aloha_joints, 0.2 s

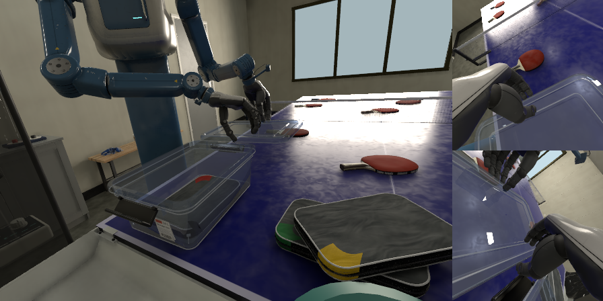R joints 39 0 -94 84 11 -35 10, 456 384 154, 35 20 -91, -1 98 21, 64, tips 22 23 177, 30 108 178, 6 108 178, -18 109 173, -39 112 155. L joints -35 14 22 125 -2 -101 127, 263 561 156, 28 -3 -96, 69 -69 22, 28, tips 21 -42 176, 30 -91 178, 6 -92 179, -18 -92 173, -39 -94 155. Torso joints 667. Camera 1272 128 391, -92 20 -34, 24 96 -10
[-0.614, 0.244, 0.385, 2.176, -0.029, -1.757, 2.213, 0.21, 0.021, -0.042, 0.176, 0.030, -0.091, 0.178, 0.006, -0.092, 0.179, -0.018, -0.092, 0.173, -0.039, -0.094, 0.155, 0.675, -0.005, -1.634, 1.467, 0.188, -0.614, 0.172, 0.47, 0.022, 0.023, 0.177, 0.030, 0.108, 0.178, 0.006, 0.108, 0.178, -0.018, 0.109, 0.173, -0.039, 0.112, 0.155, 0.667]

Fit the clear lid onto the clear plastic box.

[-0.579, 0.279, 0.380, 2.267, -0.004, -1.871, 2.176, 0.09, 0.021, -0.042, 0.177, 0.030, -0.087, 0.177, 0.006, -0.086, 0.176, -0.018, -0.090, 0.173, -0.039, -0.094, 0.155, 0.705, 0.036, -1.596, 1.600, 0.206, -0.735, 0.202, 0.36, 0.027, 0.032, 0.176, 0.030, 0.108, 0.178, 0.006, 0.108, 0.178, -0.018, 0.109, 0.173, -0.039, 0.112, 0.155, 0.667]
